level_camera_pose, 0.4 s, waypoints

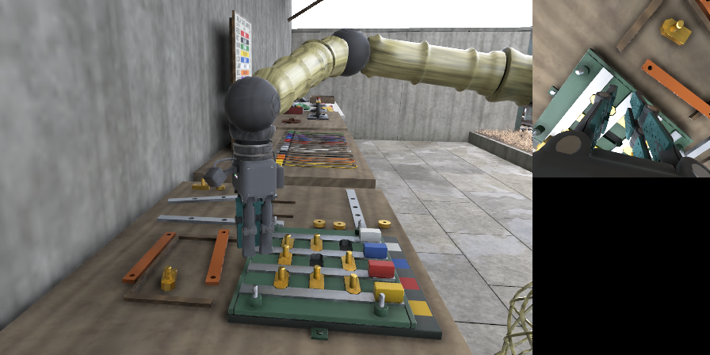R -19 281 623, 1 100 1, -31 0 95, 24. Base. Camera 373, 0 26 97, 100 -1 0
R495570406501600501469500595024 B500500500

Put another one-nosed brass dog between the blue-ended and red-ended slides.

R483570406500600500532500595024
